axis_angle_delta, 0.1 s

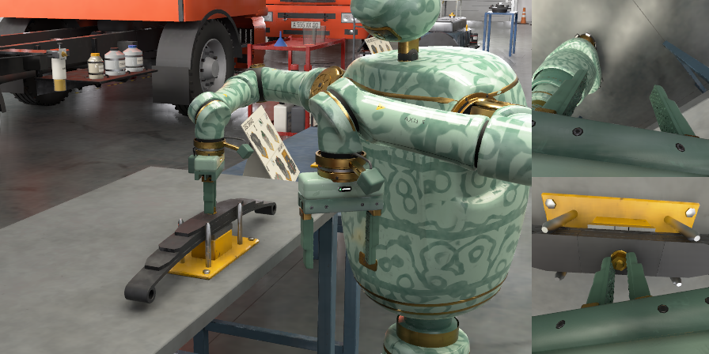R 324 -365 118, 1 0 -100, 56 83 0, 16. L 407 291 228, -1 -1 -100, 95 -31 -1, 79. Base. Camera 988 1192 619, -44 -86 -25, -89 46 0

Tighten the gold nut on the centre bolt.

right position: 0.0 0.0 0.0; rotation: 0.02 0.00 -1.00 27.0; gripper: 0.0
left position: 0.0 0.0 0.0
base: 0.0 0.0 0.0
